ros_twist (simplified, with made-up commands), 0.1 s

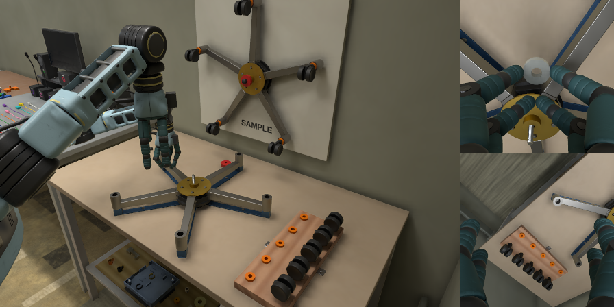R 475 35 398, 0 0 -100, 0 100 0, 112, tips 19 -66 131, 19 66 131, -19 66 131, -19 -66 131. L 490 451 128, -1 0 -100, 62 79 -1, 25, tips 19 20 131, 19 -21 131, -19 -10 130, -19 6 130. Base. Camera 510 -621 715, 17 87 -46, 98 -20 -1

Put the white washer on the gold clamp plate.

right_twist: {linear: {x: 0.000, y: 0.000, z: 0.000}, angular: {x: 0.00, y: 0.00, z: 0.00}}
right_gripper: {position: 0.112}
right_thumb: {thumb_x: 0.000, thumb_y: 0.000, thumb_z: 0.000}
right_index: {index_x: 0.000, index_y: 0.000, index_z: 0.000}
right_middle: {middle_x: 0.000, middle_y: 0.000, middle_z: 0.000}
right_ring: {ring_x: 0.000, ring_y: 0.000, ring_z: 0.000}
left_twist: {linear: {x: 0.177, y: -0.145, z: 0.045}, angular: {x: -0.01, y: -0.02, z: 0.60}}
left_gripper: {position: 0.011}
left_thumb: {thumb_x: 0.000, thumb_y: 0.000, thumb_z: 0.000}
left_index: {index_x: 0.000, index_y: 0.000, index_z: 0.000}
left_middle: {middle_x: 0.000, middle_y: 0.000, middle_z: 0.000}
left_ring: {ring_x: 0.000, ring_y: 0.000, ring_z: 0.000}
cmd_vel: {linear: {x: 0.000, y: 0.000}, angular: {z: 0.00}}
